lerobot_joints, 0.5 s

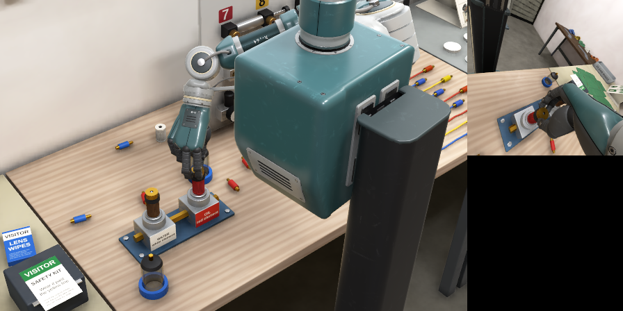R joints 65 46 -94 97 -73 59 100, 408 -76 139, -1 -1 -100, -48 87 0, 16, tips 14 32 124, 24 63 125, 6 63 124, -10 43 56, -22 42 51. Torso joints 858. Base. Camera -480 708 1136, 55 -55 -63, -71 -71 1
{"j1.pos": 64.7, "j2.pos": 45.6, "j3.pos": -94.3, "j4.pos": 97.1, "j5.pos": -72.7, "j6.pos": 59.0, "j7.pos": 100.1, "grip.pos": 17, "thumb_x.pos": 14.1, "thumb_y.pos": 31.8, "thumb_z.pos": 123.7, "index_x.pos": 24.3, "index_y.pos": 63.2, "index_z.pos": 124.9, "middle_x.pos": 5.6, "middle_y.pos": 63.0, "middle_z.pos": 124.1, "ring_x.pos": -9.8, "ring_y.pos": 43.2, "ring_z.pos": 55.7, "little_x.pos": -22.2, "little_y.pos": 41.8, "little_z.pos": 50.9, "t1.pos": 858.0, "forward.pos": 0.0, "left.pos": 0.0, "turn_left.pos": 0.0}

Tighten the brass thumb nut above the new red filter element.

{"j1.pos": 63.3, "j2.pos": 50.8, "j3.pos": -95.0, "j4.pos": 103.6, "j5.pos": -79.3, "j6.pos": 46.3, "j7.pos": 119.0, "grip.pos": 2, "thumb_x.pos": 19.1, "thumb_y.pos": 60.7, "thumb_z.pos": 111.7, "index_x.pos": 21.1, "index_y.pos": 46.3, "index_z.pos": 119.0, "middle_x.pos": 5.4, "middle_y.pos": 48.4, "middle_z.pos": 118.3, "ring_x.pos": -9.9, "ring_y.pos": 43.5, "ring_z.pos": 55.6, "little_x.pos": -21.8, "little_y.pos": 41.8, "little_z.pos": 50.9, "t1.pos": 858.0, "forward.pos": -0.1, "left.pos": -0.2, "turn_left.pos": 0.0}
